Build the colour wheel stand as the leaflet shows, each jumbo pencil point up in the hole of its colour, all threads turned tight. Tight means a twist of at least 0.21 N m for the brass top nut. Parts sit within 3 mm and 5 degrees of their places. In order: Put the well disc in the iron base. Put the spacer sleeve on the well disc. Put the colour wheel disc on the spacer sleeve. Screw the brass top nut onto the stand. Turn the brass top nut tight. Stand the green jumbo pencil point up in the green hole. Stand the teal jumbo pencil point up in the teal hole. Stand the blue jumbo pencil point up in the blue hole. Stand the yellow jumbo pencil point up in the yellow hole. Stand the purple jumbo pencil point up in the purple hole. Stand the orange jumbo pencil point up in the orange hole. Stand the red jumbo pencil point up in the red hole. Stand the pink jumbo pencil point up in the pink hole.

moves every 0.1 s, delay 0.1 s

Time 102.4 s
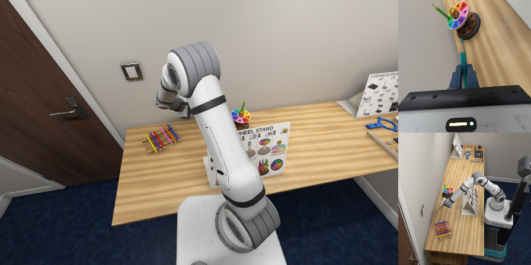C552 R501645404566565539496554416010e498541325

R554486523498491482500
R553487524498491482500
R553488524497491482500
R554489524497491481500
R554490524496491479500
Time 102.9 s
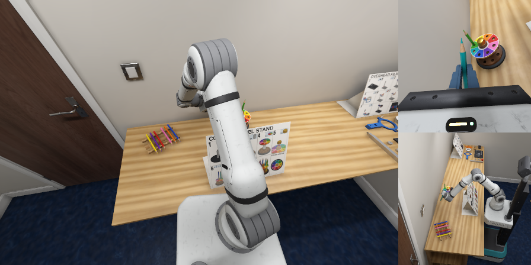C552 R532637417576543549528546416010e511543333

R554492524495491478500
R552496523494491475500
R549500522493491473500
R541508519493492472500
R530513514493494474500
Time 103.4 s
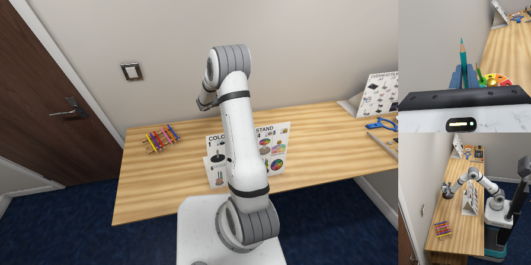C552 R558635429580514558555519419010e522552344

R517516507495496482500
R506514503497498491500
R501511500
R500510500500500499500
R500509500
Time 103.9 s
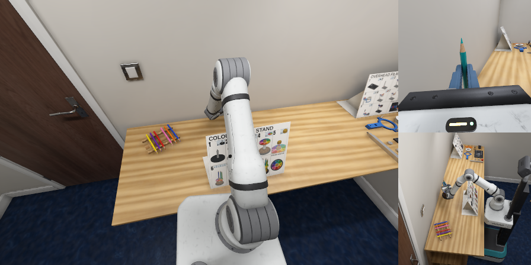C552 R564641432579501561561501421010e524560351

R500507500
R500504500
hold
hold
hold
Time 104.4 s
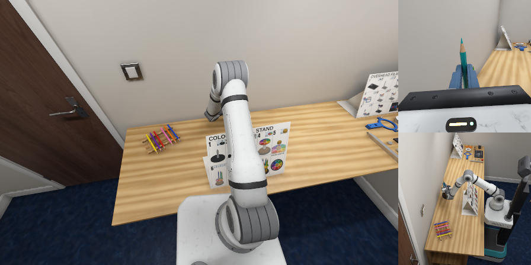C552 R564644432579500561561501421010e524563352

R500511499
R500522499
R500530500
R500530500
R500526500
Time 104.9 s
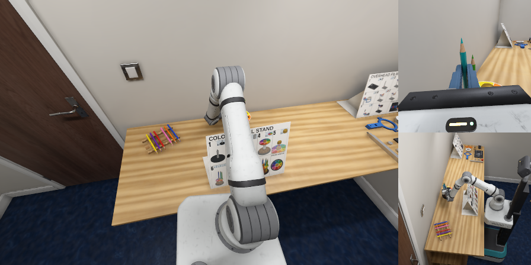C552 R564655432579500561561501421010e524571356

R500519500
R500514500
R500511499
R500506499
hold
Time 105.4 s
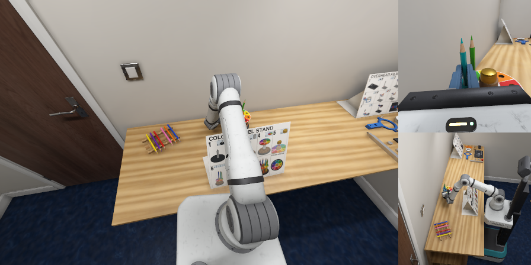C552 R564662432579500561561501421010e523577359

hold
R500501500500500500510
R500501500500500500507
hold
hold
hold
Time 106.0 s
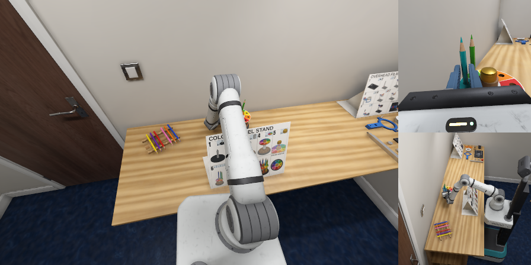C552 R564663432579500561561501421017e523578359

hold
hold
hold
hold
hold
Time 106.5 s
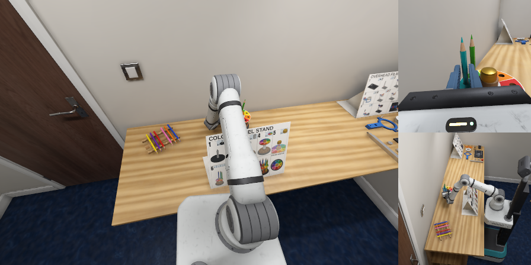C552 R564663432579500561561501421017e523578359

hold
R492499493
R481499485500500502500
R469498479502502510500
R461497476504505519500
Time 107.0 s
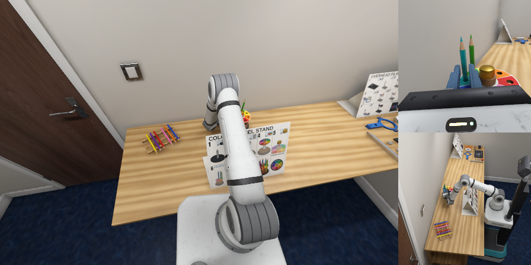C552 R559663428579502561561502421017e518574357

R456498476506507526500
R453500477506509528500
R451503479506510529500
R449505481506511528500
R448507482506513528500
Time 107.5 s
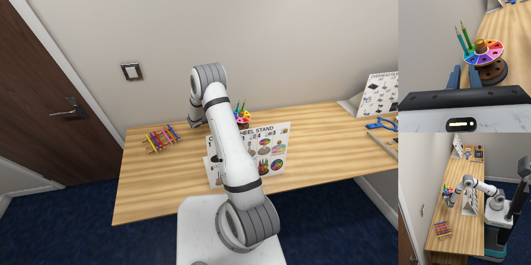C552 R538663417579529553544532416017e506562347

R447508483505513527500
R447508484503514527500
R446509485502514527500
R447510485502515526500
R448511485501516525500
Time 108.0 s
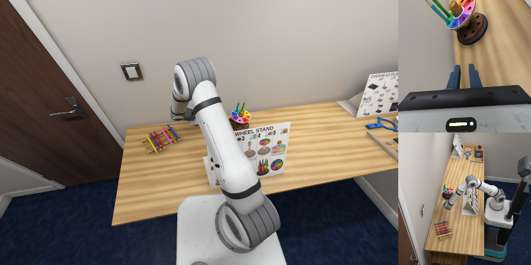C552 R508667408566565538498551414017e495554337

R448511486500516525500
R449512487499516524500
R451513487498516524500
R453514488497516524500
R457514489496517523500
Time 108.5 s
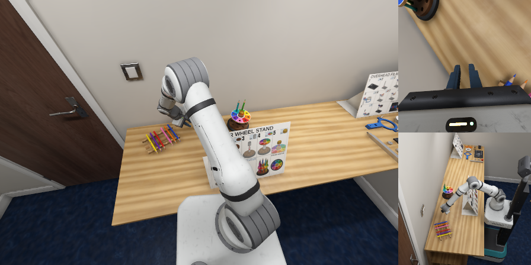C552 R484673401545586523458543420017e492554334

R460516490495517522500
R464518491494516522500
R470519492493516522500
R480518495494514519500
R488515498495511514500
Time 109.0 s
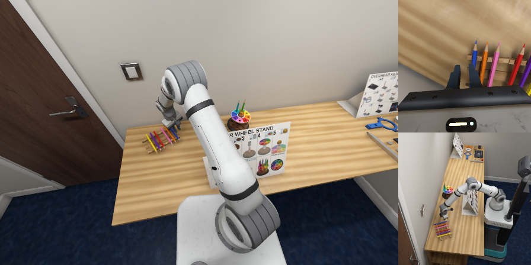C552 R463682395509599504423510437017e492558338

R494509500497506508500
hold
R500500500500501501500
hold
hold
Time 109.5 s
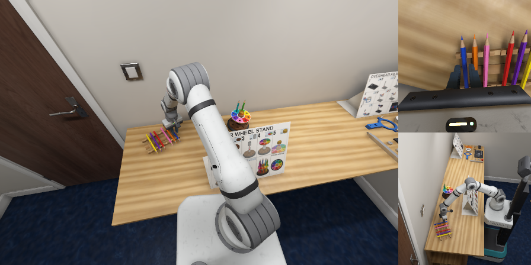C552 R461685395500600500418500443017e493559339

R501506499
R501512499500499500500
R501514499
R500512500
R500510500
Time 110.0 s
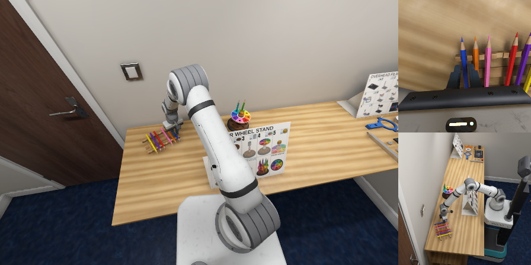C552 R461690395500600500418500442017e493562341

R500509500
R500505500
hold
hold
R500500500500500500483
hold
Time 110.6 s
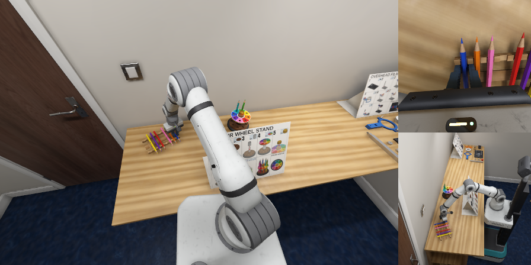C552 R461693395500600500418500442017e492564342

hold
hold
hold
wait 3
R500489500
R501478500500499499500
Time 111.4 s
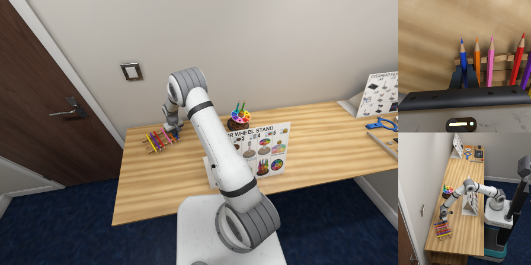C552 R461693395500600500418500442010e492564342

R509468502502494492500
R518463504504489485500
R527462508506486480500
R535463511506485479500
R542466513504485478500
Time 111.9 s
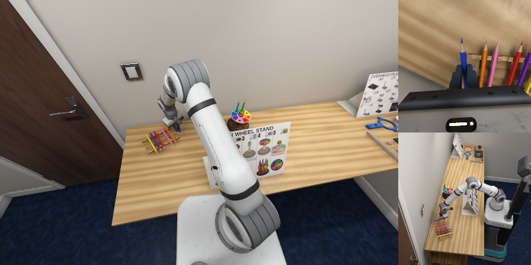C552 R468677397516598506428516433010e493555336

R547467514503486478500
R550469515503486478500
R552470516503486478500
R553471517502486477500
R553473516501486477500
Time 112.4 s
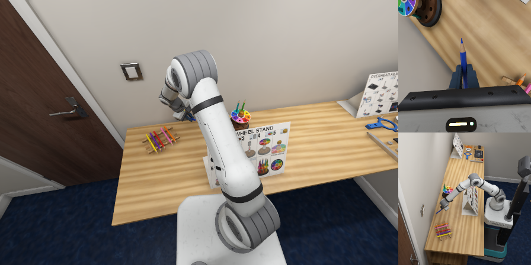C552 R494659405551583522462544419010e499547332

R553474516500487477500
R554474516499487478500
R554476517497487477500
R554476517497488476500
R554478517496488475500
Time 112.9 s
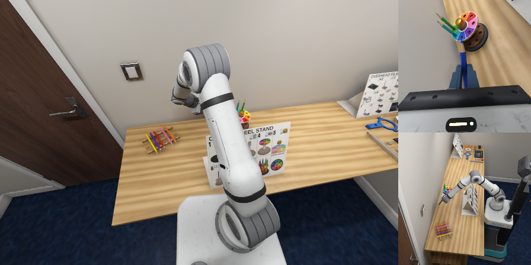C552 R519647412571562534497550413010e505545333

R552480516495488474500
R550483515493489474500
R546486515493490474500
R542490513492491473500
R536495511492491473500
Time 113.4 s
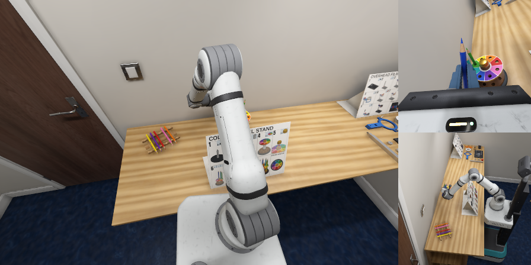C552 R548637421585528546537531412010e515549340

R527502509491493473500
R519507506491494475500
R510510503494497483500
R504511501498498492500
R501510500
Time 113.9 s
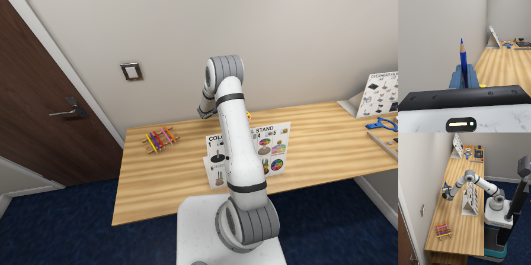C552 R558640425585500552552501415010e518559349

R500510499500500500500
R500508500
R500507500
R500504500
hold
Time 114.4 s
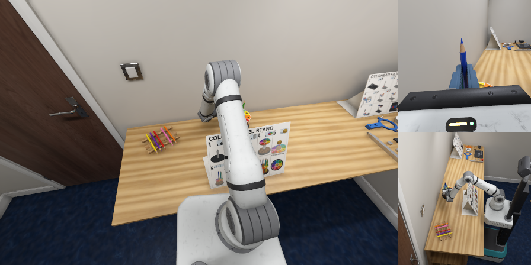C552 R559644425585500553553501415010e518563351

hold
R500511499
R500522500
R500530500
R500531500
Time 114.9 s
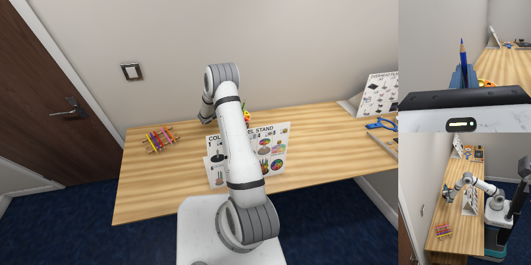C552 R558650425585500553553501415010e517568354

R500526499
R500519500
R500514500
R500511500
hold
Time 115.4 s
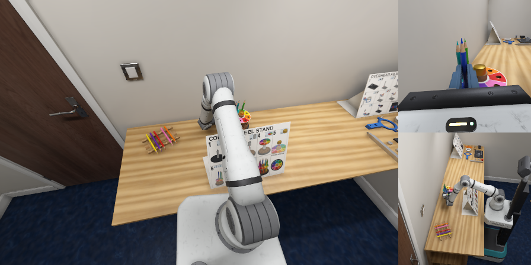C552 R558662425585500553553501415010e516577358

hold
hold
R500500499500500500510
R500500499500500500507
hold
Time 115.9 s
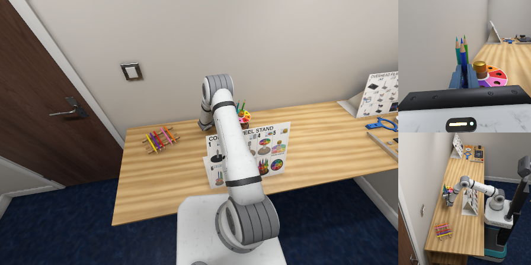C552 R558662425585500553553501415011e516577358

R500500500
hold
hold
hold
hold
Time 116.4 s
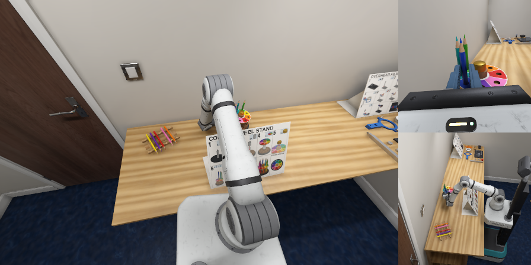C552 R558662425585500553553501415017e516577358

hold
hold
hold
R491500494
R480500488500500501500
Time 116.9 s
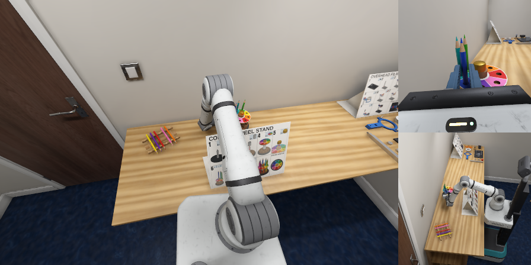C552 R558662425585500553553501415017e516577358

R466501480503501509500
R457502475506502519500
R451503472508504524500
R449504472509505526500
R447506473508506526500
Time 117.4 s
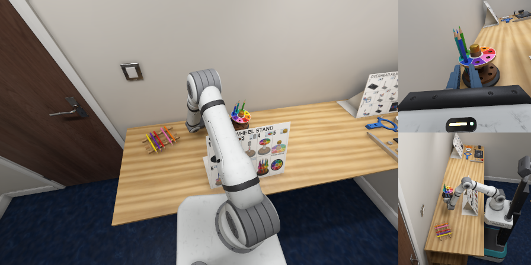C552 R538664413584518551547521414017e504569351

R447505474507507525500
R447505474507508525500
R447505474506509524500
R446505474505510524500
R445505475504510524500
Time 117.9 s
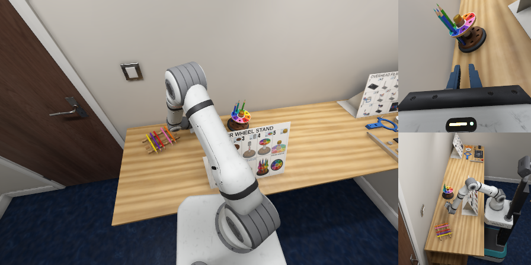C552 R508667398575550543516549415017e489556335

R445505475504510524500
R445506475503511523500
R444506475502512523500
R444507475501512524500
R444507475500513524500
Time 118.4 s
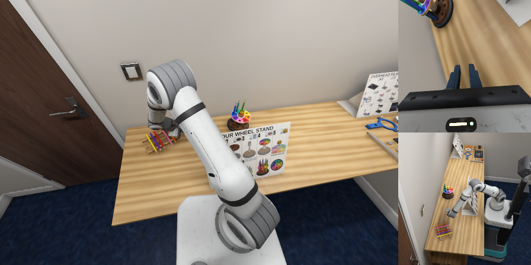C552 R482669386559573535482554417017e484552326

R444508475499513524500
R443509476498513524500
R445510476497514524500
R448512478496514524500
R452515480496514524500
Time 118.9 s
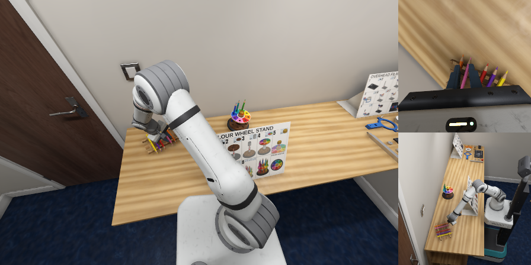C552 R451675372527594520441533427017e479549319

R458518482495514524500
R464520485494514523500
R475520490495512519500
R485518495496510515500
R493511498498506509500
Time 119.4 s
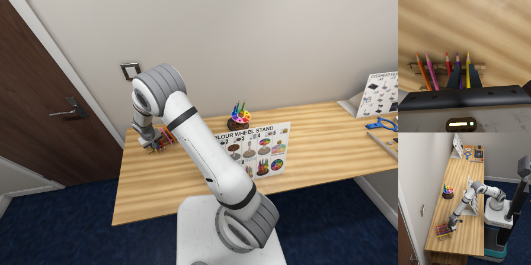C552 R435683365499599510420505440017e478551320

R498504500
hold
hold
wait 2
R500506500
R500512500499500500500
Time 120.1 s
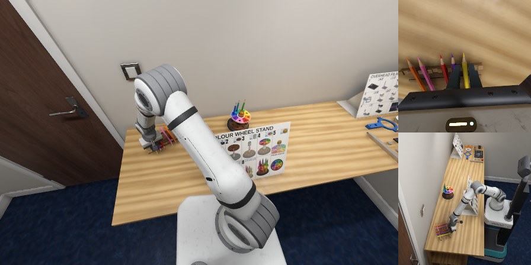C552 R434685365494599509418500443017e478552321

R500514500
R500512501
R500510500
R500509499
R500505499
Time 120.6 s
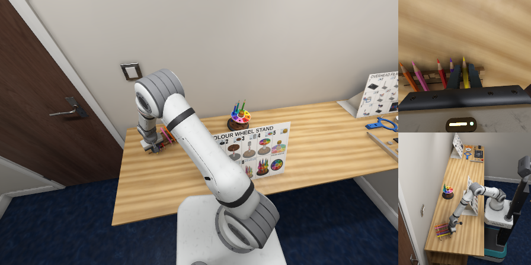C552 R434691365494599508418499443017e476556324

R500501500
hold
R500500500501500500483
hold
R500500500500500500500
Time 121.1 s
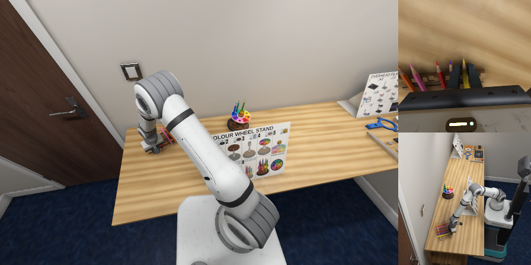C552 R434693365494599509418500443012e476557324

hold
hold
hold
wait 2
R500488500
R503476501501498498500
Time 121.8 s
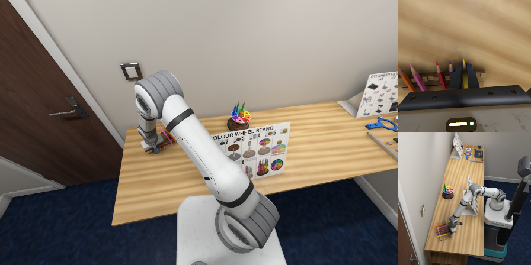C552 R434691365494599509418500443010e476556323

R513464504503488492500
R525460508505478485500
R537459513506474482500
R546462516506475481500
R550465519506476481500
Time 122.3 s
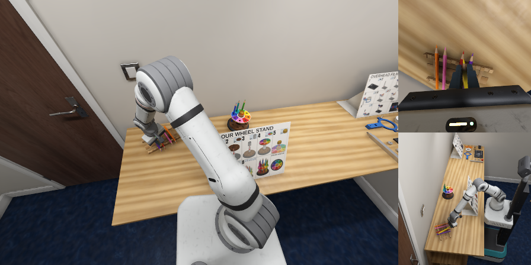C552 R448672370512598518445521420010e484544317

R552468519505477480500
R553471519504479481500
R554473520503480481500
R555475520502481481500
R555476520501482481500
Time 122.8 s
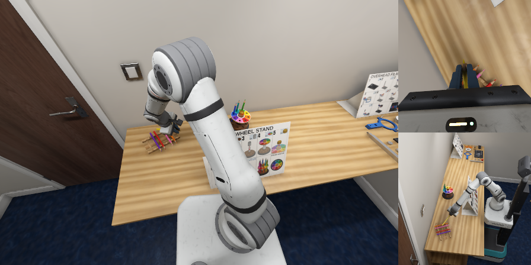C552 R476657380533588533488538408010e495535314

R555477520500483482500
R556477520500483482500
R556478520499483481500
R555478520499484481500
R555479521499485481500
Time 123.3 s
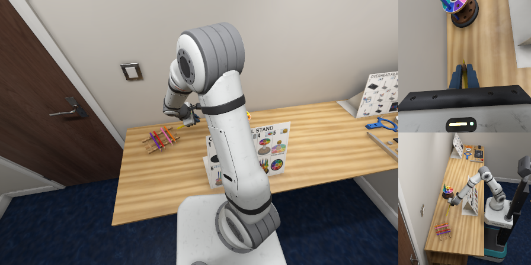C552 R501647390547577543525536410010e505531314

R556480521498485481500
R556481521497485480500
R556481521497486480500
R555482521497487480500
R555482521497487479500
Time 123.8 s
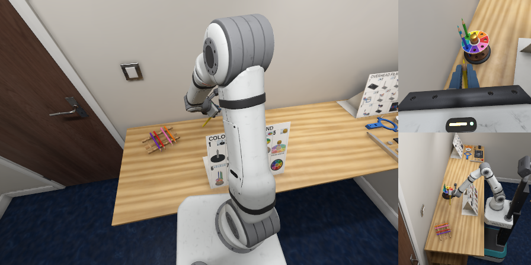C552 R533635402559560555559515421010e518528315

R555483522498488479500
R556484523498489479500
R556486523499490479500
R555487524500491480500
R554490526503493481500
